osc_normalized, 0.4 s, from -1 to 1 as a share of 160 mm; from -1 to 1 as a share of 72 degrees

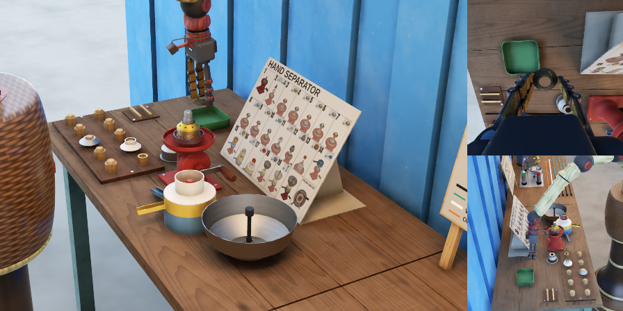R 723 339 120, 10 5 -99, 4 -100 -5, 57. Camera -122 -1538 956, 40 80 -45, 90 -44 1

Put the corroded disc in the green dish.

[0.256, 0.401, -0.274, 0.011, -0.022, -0.001, 0.27]
